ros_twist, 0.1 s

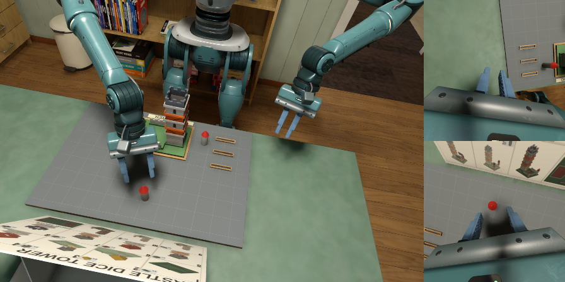R 629 -73 903, 33 17 -93, 45 -89 0, 52. L 428 288 953, 36 -13 -92, -34 -94 0, 20. Base. Camera 982 109 1520, -64 -2 -77, -16 98 10

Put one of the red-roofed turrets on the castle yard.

right_twist: {linear: {x: 0.019, y: 0.024, z: -0.004}, angular: {x: -0.01, y: 0.00, z: -0.22}}
right_gripper: {position: 0.052}
left_twist: {linear: {x: 0.000, y: 0.000, z: 0.000}, angular: {x: 0.00, y: 0.00, z: 0.00}}
left_gripper: {position: 0.020}
cmd_vel: {linear: {x: 0.000, y: 0.000}, angular: {z: 0.00}}
